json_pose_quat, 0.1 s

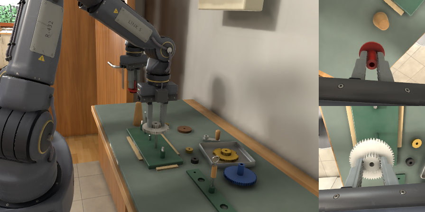R 425 -62 1014, 0 0 -100, 100 -7 0, 30. L 463 257 1049, 0 0 -100, -90 -44 0, 17. Base. Camera 106 -772 1330, 40 86 -32, 91 -40 5
{"right": {"position": [0.425, -0.062, 1.014], "rotation": [0.000, -0.731, -0.682, 0.003], "gripper": 0.030}, "left": {"position": [0.463, 0.257, 1.049], "rotation": [0.001, -0.849, 0.528, -0.002], "gripper": 0.017}, "base": [0.000, 0.000, 0.000]}

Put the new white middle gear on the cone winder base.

{"right": {"position": [0.437, -0.008, 1.017], "rotation": [0.001, -0.731, -0.683, 0.000], "gripper": 0.024}, "left": {"position": [0.462, 0.257, 1.049], "gripper": 0.011}}
